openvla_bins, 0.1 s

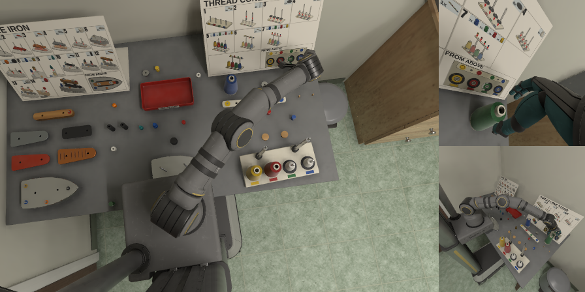R 299 -286 1049, 0 20 98, 46 -87 18, 62, tips 12 2 105, 18 76 106, 3 77 106. Base. Camera 1095, 0 -20 -98

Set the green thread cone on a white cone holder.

128 130 133 128 128 128 196 128 128 128 128 128 128 128 128 128 128 128 128
